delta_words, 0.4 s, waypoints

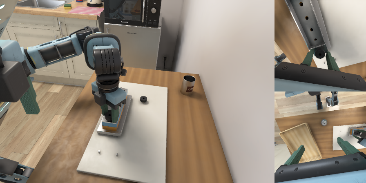R -169 210 162, 0 100 0, 0 0 100, 110. L -73 439 441, 0 100 0, 75 0 -66, 40. Base. Camera 529, 3 60 80, 100 -5 0

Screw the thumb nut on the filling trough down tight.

R right 0 L up 1 ccw 48 open 5 B500500500
